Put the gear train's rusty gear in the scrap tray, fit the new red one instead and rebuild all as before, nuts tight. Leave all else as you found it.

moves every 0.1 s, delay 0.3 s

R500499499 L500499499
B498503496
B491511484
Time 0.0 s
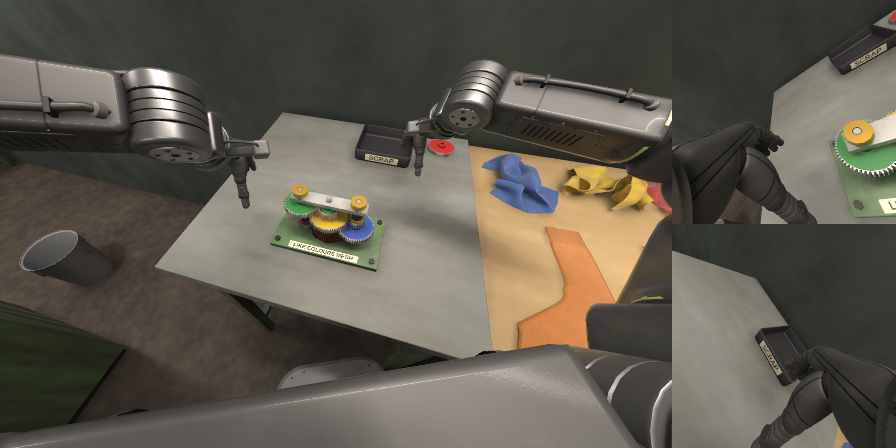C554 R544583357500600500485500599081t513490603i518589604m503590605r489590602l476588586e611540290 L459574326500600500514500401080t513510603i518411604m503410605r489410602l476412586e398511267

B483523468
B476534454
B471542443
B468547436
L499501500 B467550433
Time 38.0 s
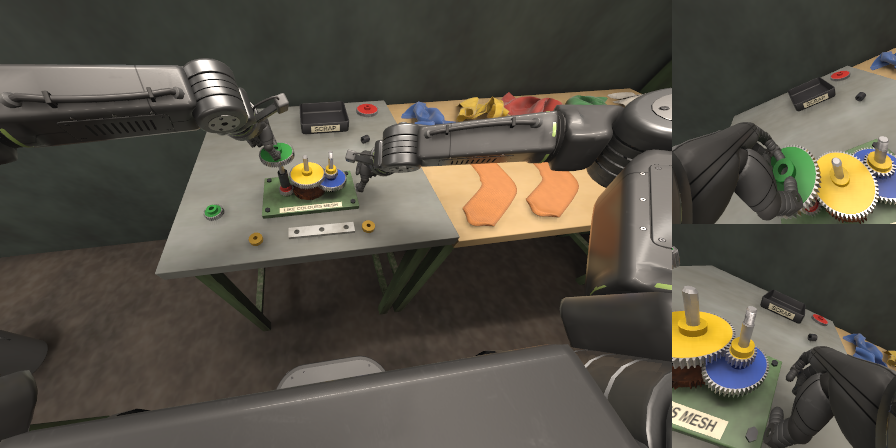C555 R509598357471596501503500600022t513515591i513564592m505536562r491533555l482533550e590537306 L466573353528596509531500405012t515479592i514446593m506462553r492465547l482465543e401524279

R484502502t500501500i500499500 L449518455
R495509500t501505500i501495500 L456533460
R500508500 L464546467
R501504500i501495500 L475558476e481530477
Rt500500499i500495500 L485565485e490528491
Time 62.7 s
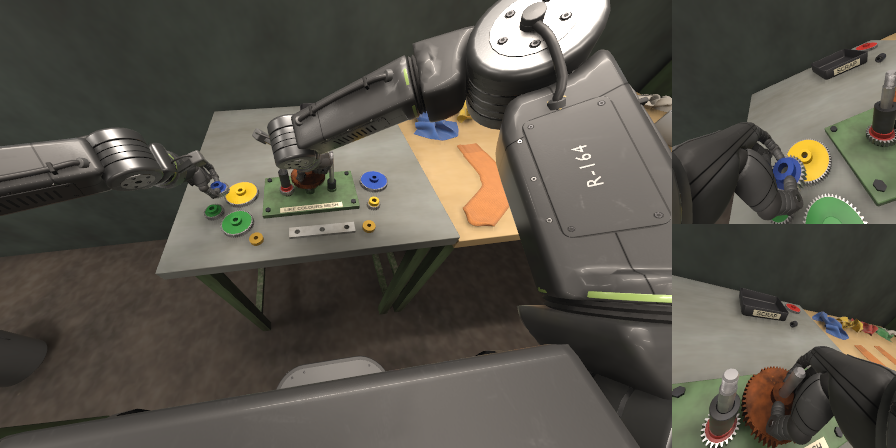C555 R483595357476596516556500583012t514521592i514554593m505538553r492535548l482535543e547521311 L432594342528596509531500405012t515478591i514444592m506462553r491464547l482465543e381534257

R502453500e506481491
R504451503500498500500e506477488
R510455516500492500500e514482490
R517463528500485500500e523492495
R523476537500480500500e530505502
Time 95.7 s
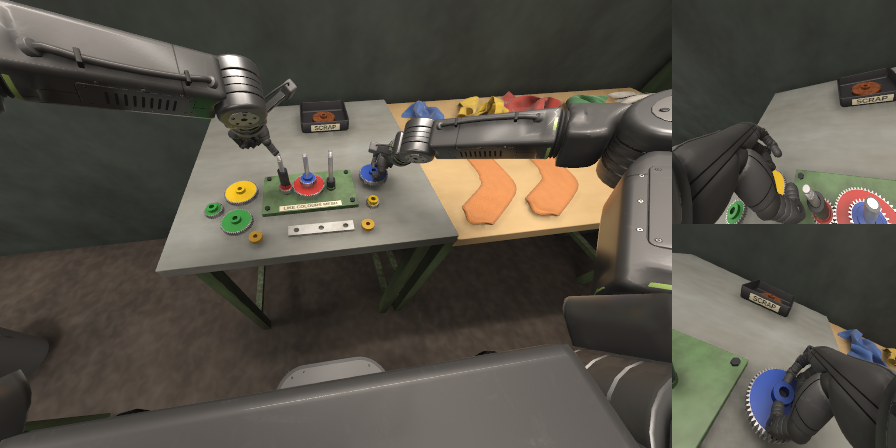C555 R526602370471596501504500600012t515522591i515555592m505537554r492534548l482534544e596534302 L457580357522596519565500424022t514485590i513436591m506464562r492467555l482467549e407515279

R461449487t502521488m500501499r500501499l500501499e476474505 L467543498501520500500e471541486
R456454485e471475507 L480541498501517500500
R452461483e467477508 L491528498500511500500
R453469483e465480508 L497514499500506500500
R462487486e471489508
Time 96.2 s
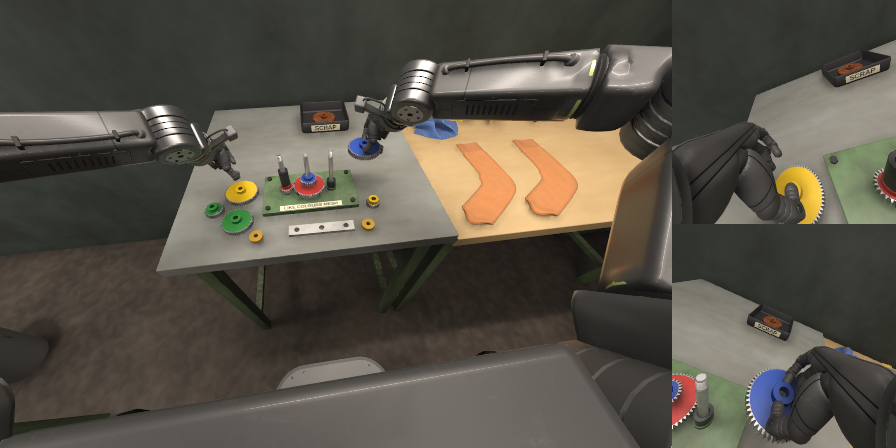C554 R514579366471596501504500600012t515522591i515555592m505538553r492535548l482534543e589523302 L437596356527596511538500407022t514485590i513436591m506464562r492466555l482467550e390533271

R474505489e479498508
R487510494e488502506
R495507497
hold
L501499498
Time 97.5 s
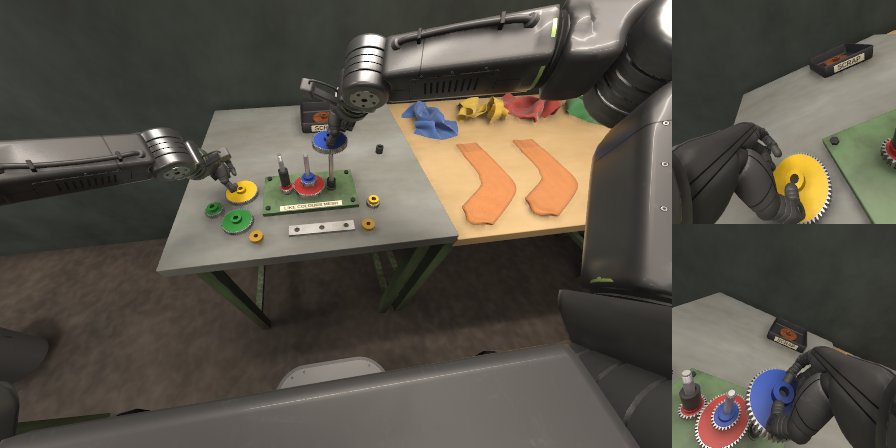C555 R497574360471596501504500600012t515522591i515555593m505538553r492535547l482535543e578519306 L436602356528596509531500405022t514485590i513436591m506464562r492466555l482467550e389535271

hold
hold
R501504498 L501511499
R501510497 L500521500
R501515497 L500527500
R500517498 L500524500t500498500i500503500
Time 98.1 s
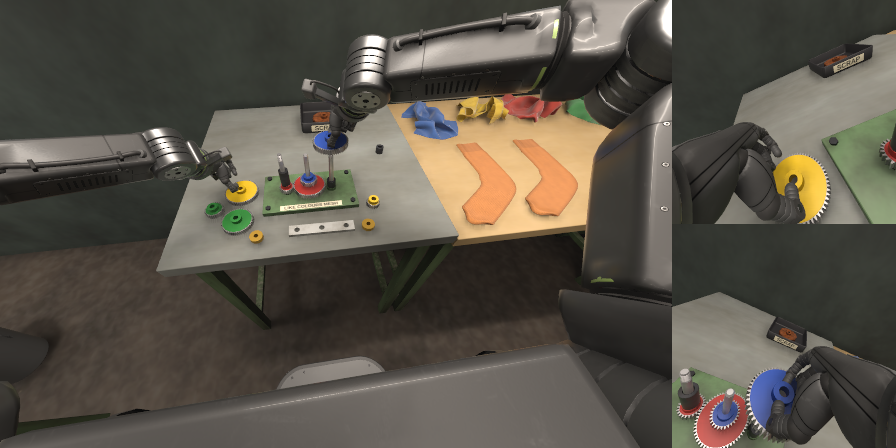C555 R497574360471596501503500600012t515522591i515555593m505538553r492535547l482535543e578519306 L436602356528596509531500405022t514485590i513436591m506464562r492466555l482467550e389536271

R501524498 L501516499t500496500i500505500
R501532498 L501508499t500496500
R501539498e495519509 L501502499501500501500t500496500i500505500
R501542499e494519509 Li500504500
R500537499e494518508 Li500504500
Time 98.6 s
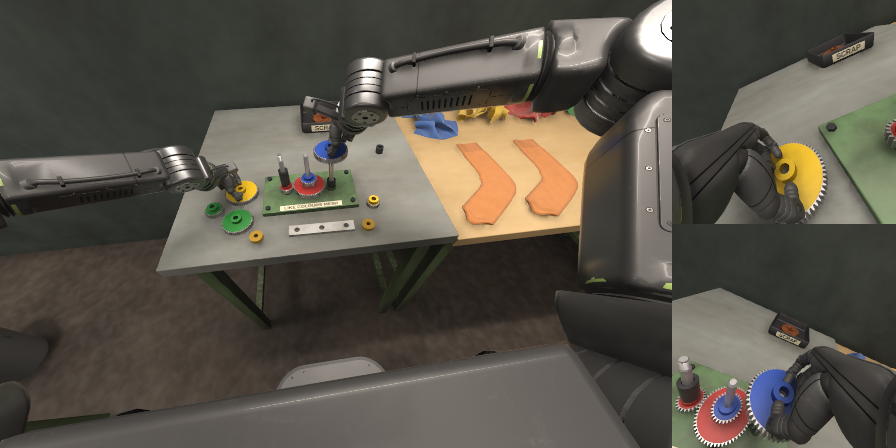C555 R497582360471596501504500600012t515522591i515555593m505538553r492535547l482535543e578524308 L436611357528596509531500405018t514483590i514439591m506464562r492466555l482467550e390541273

R500530499t502516493i503483490r500501500e495516507 Lt500497500i500499500
R500518499t501506498i501494497e497510504 L500501499i500499500
R501509499t500499500i501500500r500499500 Lt500496500
Ri501502500r500499500 Lt500494499i501508498m500500499r500500499l500500499
R501498499t499498500i500502500 L500501499t501486495i503515493m500500498r500500498l500500498
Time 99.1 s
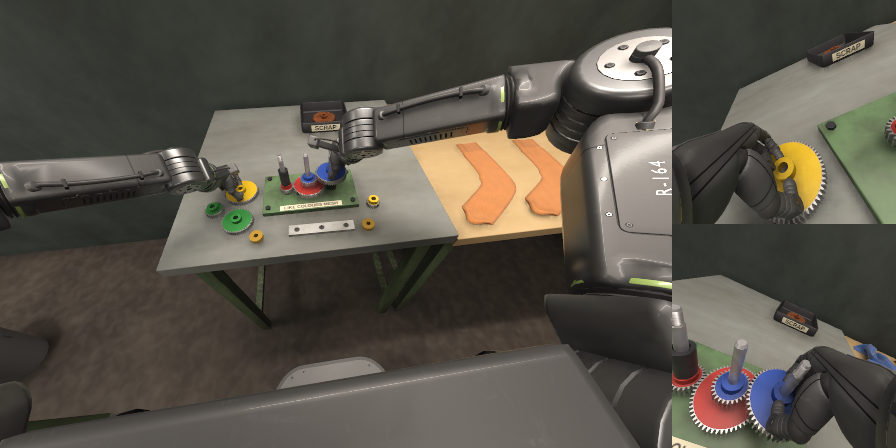C554 R497599360471596501503500600012t515522592i514555593m505538553r492536547l482535543e576531311 L436611357528596509531500405014t514480590i514443591m506464562r492466555l482467550e390541273

R505493497t499497500i500502500 Lt502480491i504520489m500500497
R513488494t499494499i500506499m500500501r500500501l500500501 Lr500500497l501500498
R528492487t499494499i499507499m500499505l501498502 Lt502479491i504520489m500500497l501500498
R542500481t499497499i499505499r500499505l500499504 Lr500500498
R551507477m500500505r500499504l500499503e548504477 Lt502479490m500500497r500500498l500500498
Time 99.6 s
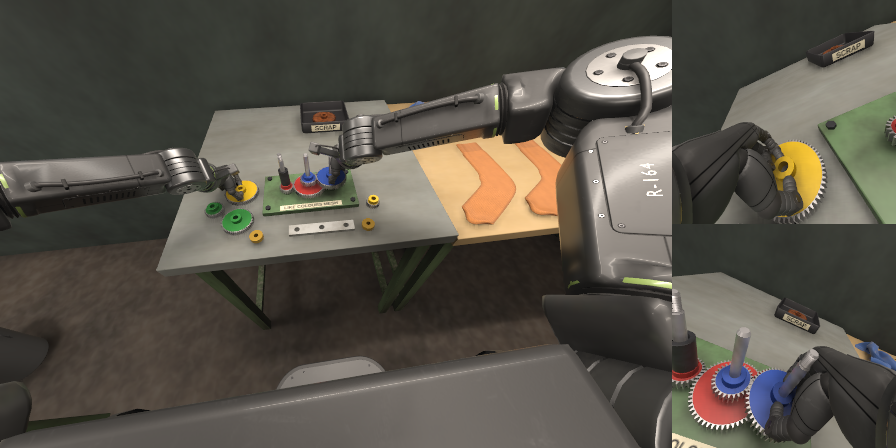C554 R498599360471596501504500600017t514519592i515558593m505538553r492535547l482535543e578530310 L436611357528596509531500405011t515478590i515444591m506464560r492466554l482467548e390541274

R553509476m500500505e549506473 L501500499r500500498l500500498
R548508477r500500502l500500501e544510473 L501493499500499500500
R540507480m500499503l500500501e541516474 L500482499500498500500m500500498r500500498l500499498
R527505487r500500502l500500501e528515482 L501464499500494500500t502481491i504519489m500500498
Rr500500503l501500503 L501448499500491500500t502480489i504519488r500499498
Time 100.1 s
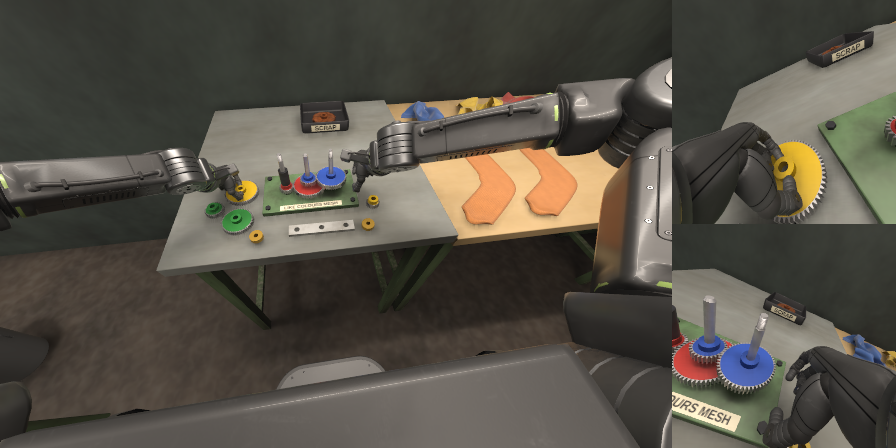C554 R518600351471596502504499600024t513515591i514564592m505537561r492534552l482533547e597532301 L436611357527596509531500405011t515478591i514444592m506464556r492467550l482467545e390541274

L505436498500488500500t502479488i504520487m500499498l500499499e505470496
R501499498 L510433499500486500500i504520487e511466500
L522435499500485500500r499499499e519466507
L535441499500484500500e527468515
L548453499500483500500e537470523
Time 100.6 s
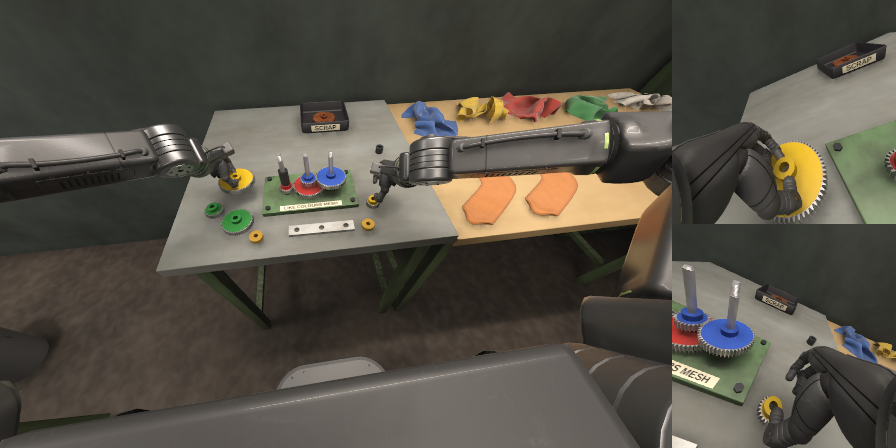C554 R525601348471596501503500600023t513515591i514564592m505536562r492534556l482533550e604536296 L437592357526596512543500410011t514477591i516444592m506463553r492466548l482465543e391531271

R500499499 L557464499501484500500e546473529
L564476499501485500500e556472530
L566483499500486500500e565471528
L567488499500486500500e573470523
L564491499500487500500e571478520
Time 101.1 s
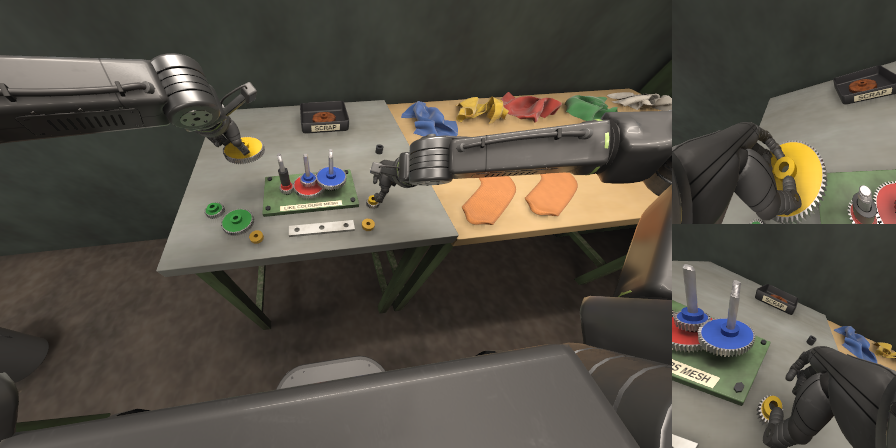C554 R525601348471596501504500600023t513515591i514564592m505536562r492534556l482533550e604536296 L454575357523596518562500421011t514477591i515444592m506462553r491465547l482465543e406518280

L552501499501490500500e558491517
L536510498501493500500e540503515
L518512498e522506510
hold
hold
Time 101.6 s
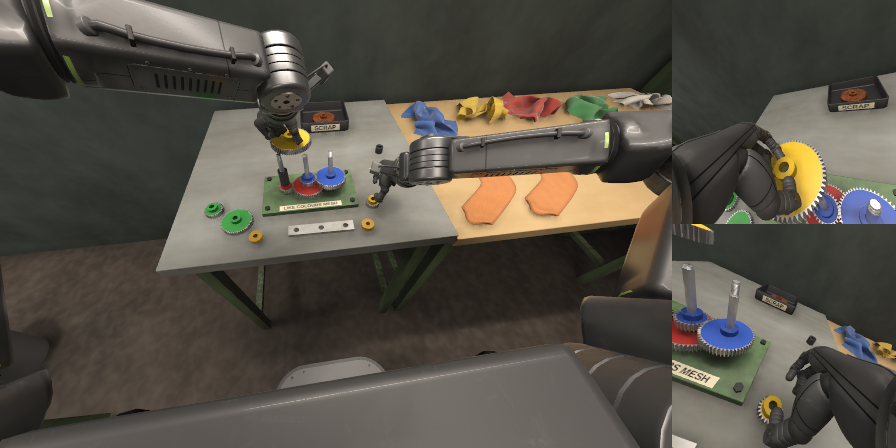C554 R525601348471596501504500600023t513515591i514564592m505536562r492534556l482533550e603536296 L479573358519596522575500434011t514477591i515444592m506462553r491465547l482465543e431511289

L500498498
hold
hold
hold
hold
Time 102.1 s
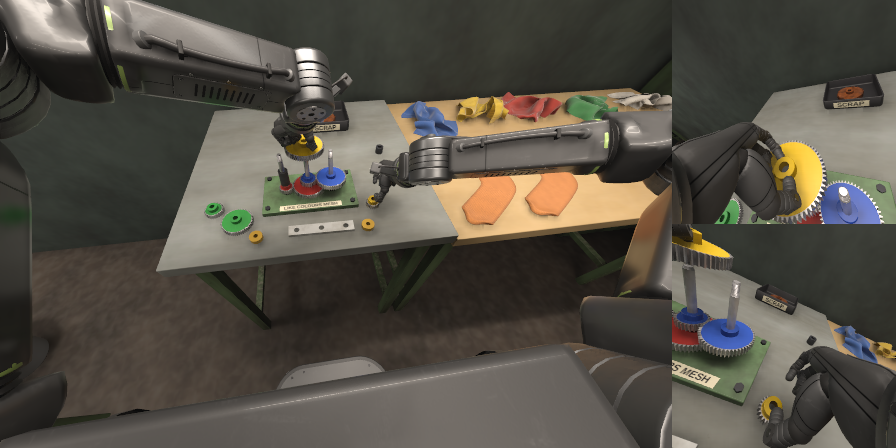C555 R525601348471596501504500600023t513515591i514564592m505536562r492534556l482533550e604536296 L483576358519596523576500435011t514477591i515444592m506462553r491465547l482465543e434512290

L497497498
R498499498
hold
hold
R499499499
hold
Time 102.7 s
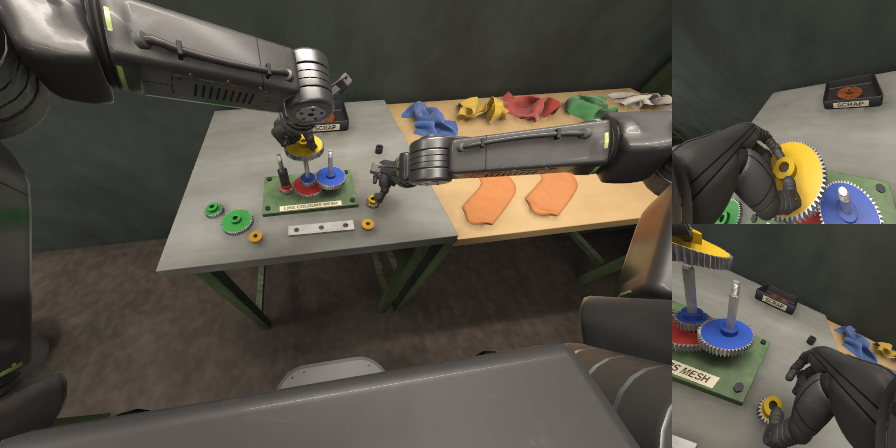C555 R525601348471596501504500600023t513515591i514564592m505536562r492534556l482533550e604536296 L483576358519596523576500435011t514477591i515444592m506462553r491465547l482465543e433512290

Lt504479488r500499499
R500505499 L499501498t503481490i503519488
R500516500 L499508498t503482491i503518489
R500524500 L499514498t503483491i503517490r500499500
R499526500 L499516498t503484491
R499520499t501505500i500495500 L499521498t502484492i503516491
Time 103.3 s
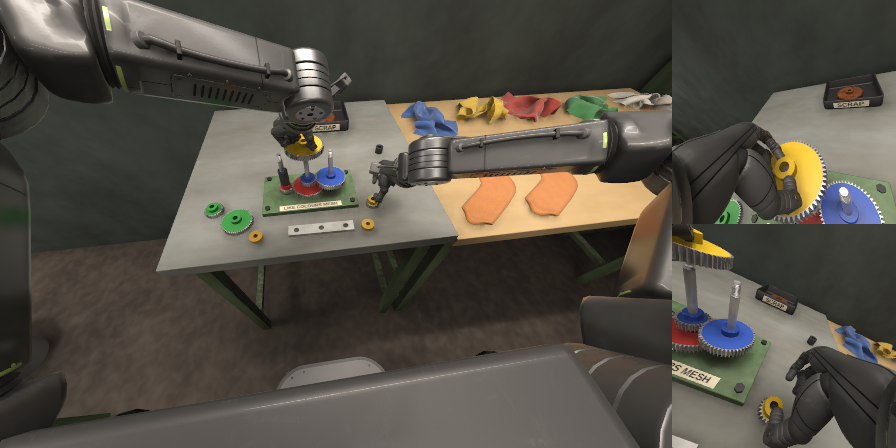C554 R525602348471596501504500600023t513515591i514564592m505536562r492534556l482533550e603537297 L482576358519596523576500435011t515477591i515444592m506462553r491464547l482465543e433512290

R499512498 L499528498e505513508
Ri500495500 L499533498t501485492i503515491e506516509
R500501499t500503500i500495500 L499531499e506516509
Ri501495500 L499524499t501492496i502508496
Rt500502500i501495500 L499513499t500499500i500500501
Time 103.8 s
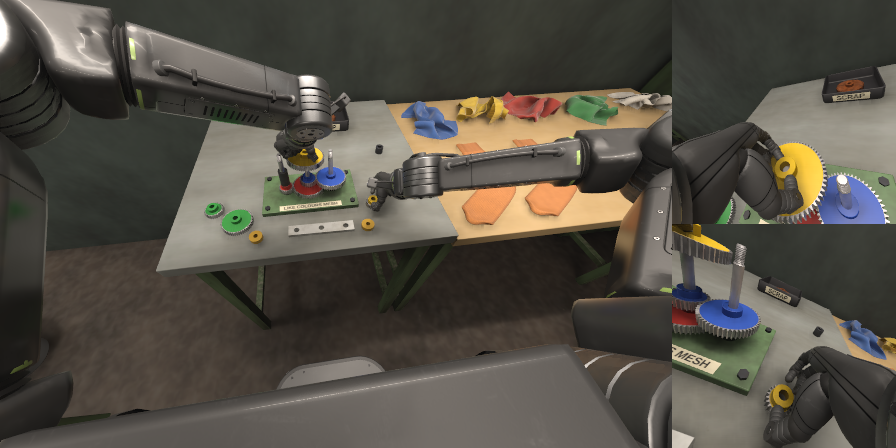C554 R525611348471596501503500600017t514519591i514560592m505536562r492534556l482533550e603541298 L482588358519596523576500435011t516478591i514444592m506462553r491464547l482465543e434517293

Rt500498499i500499499 L499505499t500501500i500499500
Rt500504498i501494497m500500499r500500499l500500499 Lt500502500i500498500
Rt501511496i502489494m500500497r500500497l500500498 L499492498t500502500i500498499
Rt502515495i503486493 L499479498t500503500i500498500
Rm500500497l500500498 L494463495500501500500t499506500i499494499m500501504r500502502l500500502
